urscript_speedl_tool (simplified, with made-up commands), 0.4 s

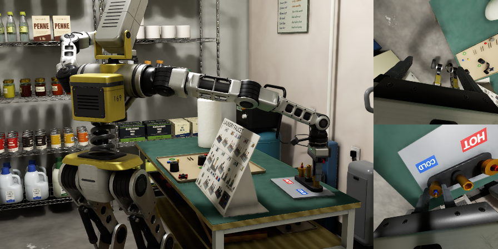R 476 516 1583, 0 100 0, 2 0 100, 30. L -312 172 2227, 0 100 0, 91 0 -41, 110. Base. Camera 581, 0 19 98, 100 2 0

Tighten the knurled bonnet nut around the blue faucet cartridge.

right: speedl(in_tool([0.000, 0.000, 0.005, 0.00, 0.00, 1.76]), a=5)
right: rq_move(255)
left: speedl(in_tool([0.000, 0.000, 0.000, 0.00, 0.00, 0.00]), a=5)
left: rq_move(0)
set_base([0.000, 0.000, 0.000])
